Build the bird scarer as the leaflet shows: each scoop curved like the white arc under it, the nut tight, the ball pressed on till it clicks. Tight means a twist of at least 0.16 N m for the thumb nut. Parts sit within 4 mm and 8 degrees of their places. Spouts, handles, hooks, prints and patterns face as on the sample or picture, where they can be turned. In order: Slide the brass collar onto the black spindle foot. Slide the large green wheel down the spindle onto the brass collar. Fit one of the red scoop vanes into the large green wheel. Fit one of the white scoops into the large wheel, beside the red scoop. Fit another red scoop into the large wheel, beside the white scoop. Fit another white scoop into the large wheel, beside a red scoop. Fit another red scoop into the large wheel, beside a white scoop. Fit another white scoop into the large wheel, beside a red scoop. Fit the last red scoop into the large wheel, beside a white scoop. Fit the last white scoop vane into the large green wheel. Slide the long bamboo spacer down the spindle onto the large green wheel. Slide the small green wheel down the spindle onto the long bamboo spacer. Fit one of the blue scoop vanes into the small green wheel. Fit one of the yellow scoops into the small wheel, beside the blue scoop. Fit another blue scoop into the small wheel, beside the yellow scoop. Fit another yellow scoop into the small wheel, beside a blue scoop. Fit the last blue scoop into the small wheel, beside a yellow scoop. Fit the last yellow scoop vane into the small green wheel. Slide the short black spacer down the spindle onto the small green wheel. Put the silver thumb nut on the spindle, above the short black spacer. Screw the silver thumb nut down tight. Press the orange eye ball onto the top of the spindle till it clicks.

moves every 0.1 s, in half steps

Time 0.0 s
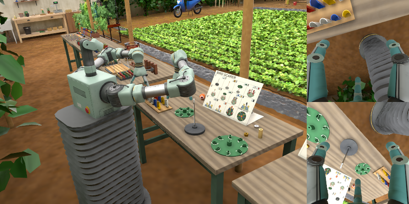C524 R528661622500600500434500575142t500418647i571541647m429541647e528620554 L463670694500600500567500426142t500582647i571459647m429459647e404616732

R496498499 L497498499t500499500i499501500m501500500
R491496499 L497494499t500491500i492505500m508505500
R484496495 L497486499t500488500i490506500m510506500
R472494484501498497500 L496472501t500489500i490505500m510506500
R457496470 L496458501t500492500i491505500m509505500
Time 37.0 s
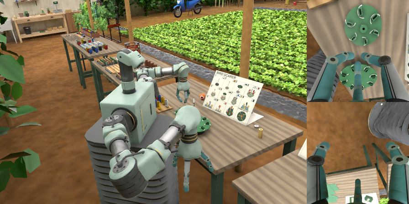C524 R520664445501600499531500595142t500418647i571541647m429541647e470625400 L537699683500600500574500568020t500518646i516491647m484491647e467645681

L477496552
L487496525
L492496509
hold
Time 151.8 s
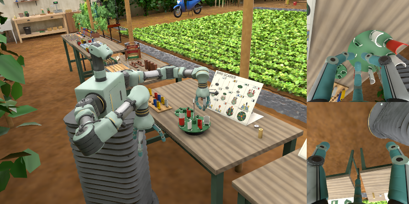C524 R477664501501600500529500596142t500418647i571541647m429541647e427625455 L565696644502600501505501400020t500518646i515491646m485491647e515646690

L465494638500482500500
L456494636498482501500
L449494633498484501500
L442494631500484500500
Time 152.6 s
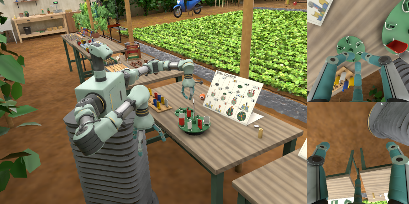C524 R477664501501600500529500596142t500418647i571541647m429541647e427625455 L546695688501600500525500403020t500518646i515491646m485491647e487642721

L421496618500482500500
L418496617500482500500
L416494616500482500500
L415494614500482500500
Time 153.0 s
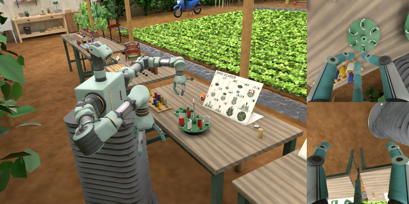C524 R477664501501600499529500596142t500418647i571541647m429541647e427625455 L533695708501600500535500406020t500518646i515491646m485491647e468637731

L413494613500482500500
L412494611501482502500
L410494611501482502500
L410494610501484502500
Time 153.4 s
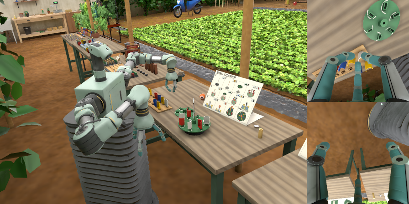C524 R477664501501600499529500596142t500418647i571541647m429541647e427625455 L518694727500600500545500411020t500518646i515491646m485491647e451629736

L408494610500484500500e408470507
L407496608500482500500e413478503
L407500608500482500500e422484500
L410510603500482500500e434490498
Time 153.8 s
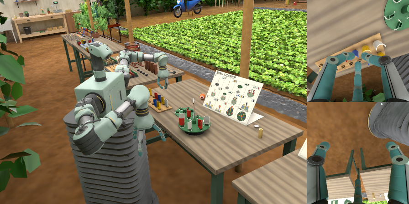C524 R477664501501600499529500596142t500418647i571541647m429541647e428625455 L503694746500600500554500416020t500518646i515491646m485491647e435625737

L415522595500484500500e447498498
L429538580500486500500
L446552560
L466556538
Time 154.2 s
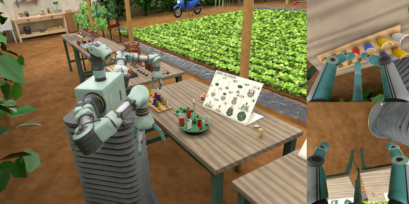C524 R477664501501600499529500596142t500418647i571541647m429541647e428625455 L492702759500600500560499420020t500518646i515491646m485491647e427625737

L481548519
L492532507
hold
hold
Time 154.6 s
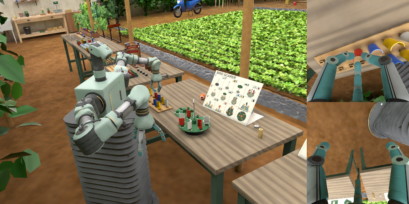C524 R477664501500600499529500596142t500418647i571541647m429541647e428625455 L490707761500600500560500420020t500518646i515491646m485491647e427627737

L497498499
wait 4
L497496497
hold
hold
hold
L497506497500498500500
L494516496
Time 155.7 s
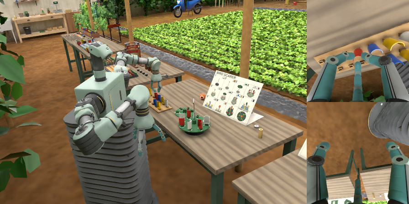C524 R477664501501600499529500596142t500418647i571541647m429541647e428625455 L490707760500600500560500420020t500518646i515491646m485491647e427627737

L494530496
L496536495500498500500t500497500i497502500m504502500
L497536497t500496500e507518502
L497530499t500496500i497502500m504503500e507518502
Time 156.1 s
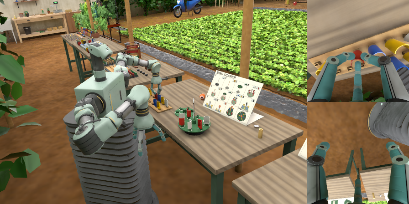C524 R477664501501600499529500596142t500418647i571541647m429541647e428625455 L490713760500600500561500421016t500516646i514492646m487492647e428629737

L498518501t500496500i496502500m505503499e507514502
Lt500496500i496502500m505503500e504506501
Lt500496500i496502500
L497496499t500496500i496502500m504502500
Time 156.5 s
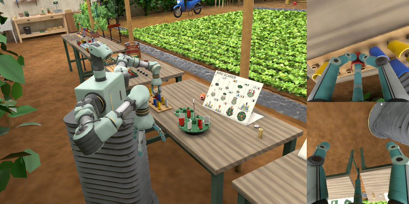C524 R477664501501600499529500596142t500418647i571541647m429541647e428625455 L490716760500600500561500421006t500511646i510494647m491495647e428631737

Lt500496500i501500500m501500500
Lt500496498i494504496m508504496
Lt500487492i481511487m520511486
Lt500479485i471516476m529518474
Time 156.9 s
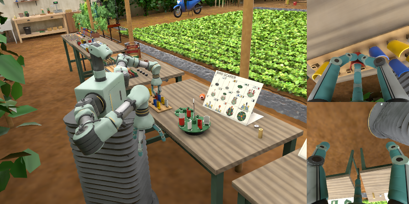C524 R477664501501600499529500596142t500418647i571541647m429541647e428625455 L490716760500600500561500421001t500508646i508497645m493495647e428631737

Li474513479
L497494499t500486491i481507487m522515482
L497486499i483505489m521516483
L499474498t500485490i480507486m523517480
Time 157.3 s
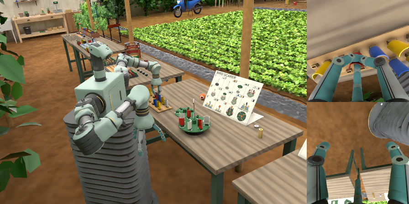C524 R477664501501600499529500596142t500418647i571541647m429541647e428625455 L489716760500600500561500421000t500506644i505502642m494494646e428631737

L499456498t500482488i478508483m526519477
L499440498t500480486i475509480m528520474
L502426493e491476497
L506422485m524521475e495476497
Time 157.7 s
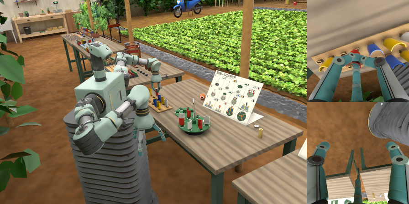C524 R477664501501600499529500596142t500418647i571541647m429541647e428625455 L490707760500600500561500421000t500506644i506504642m499493645e426627737

L519424468500492500500m522523476e501478497
L530432450500484500500e510482499
L547444426500474500500
L560456407500466500500m520523477
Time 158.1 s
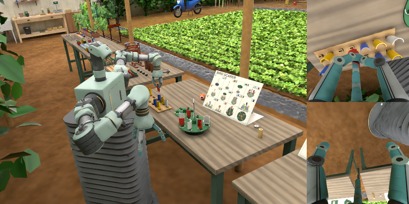C524 R477664501501600499529500596142t500418647i571541647m429541647e428625455 L494696753500600500567500425000t500506644i506505642m500493644e427624736

L570470393500462500500
L574482385500458500500m520524477
L576488385500458500500e577524502
L576492385500458500500e584532500
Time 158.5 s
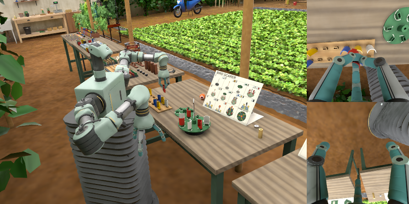C524 R477664501500600499529500596142t500418647i571541647m429541647e428625455 L507692734500600500582500443000t500506644i506505642m500493644e437625737

L576492385500458500500m519524477e591534495
L576492385500458500500e602536490
L575492383500458500500
L577492382499458498500
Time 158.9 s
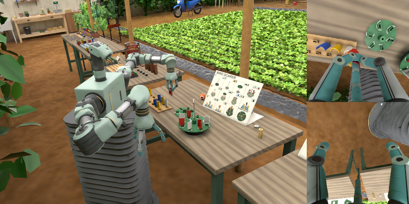C524 R477664501501600499529500596142t500418647i571541647m429541647e428625455 L520691715499600500593501464000t500506644i506505642m500493644e453631736

L575492383499458498500t500483488i476505483m517523480
L576492385499458498500t500487492i482502489m510521487
L576492385500458500500m511520487
L576492385500460500500m511521487
